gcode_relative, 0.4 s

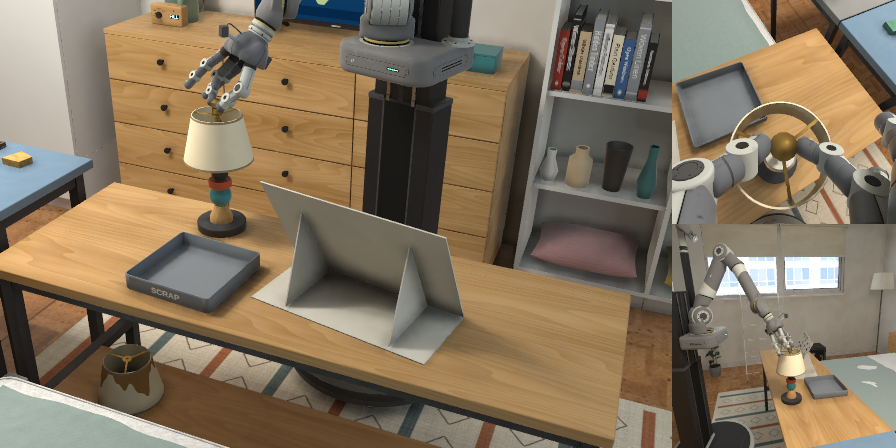R 572 -123 338, 58 -22 -78, -30 -95 4, 22, tips 0 -24 175, 30 94 176, 0 21 178, -30 99 175. Base. Camera 1821 1106 940, -72 -51 -47, -59 81 3

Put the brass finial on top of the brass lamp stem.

G91 G1 X0.3 Y0.2 Z2.5 A0.0 B0.0 C0.0 S7.1
M100 (thumb) 0.0 -6.4 2.4
M100 (middle) 0.0 7.9 3.5
